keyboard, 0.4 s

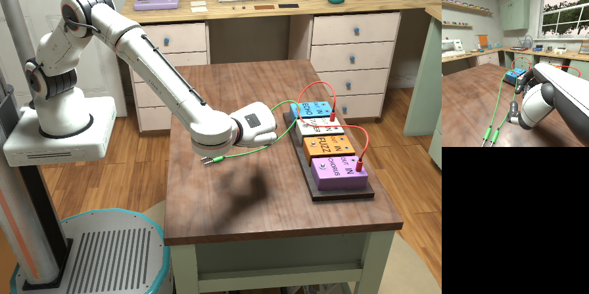R 44 630 989, -11 74 66, 88 -24 41, 11, tips 25 43 154, 25 90 157, 9 62 105, -14 57 94, -31 56 85. Camera 1605, -2 57 82, 100 3 0

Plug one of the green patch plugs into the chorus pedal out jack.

> a19 f19 w8 k11 q23 l3
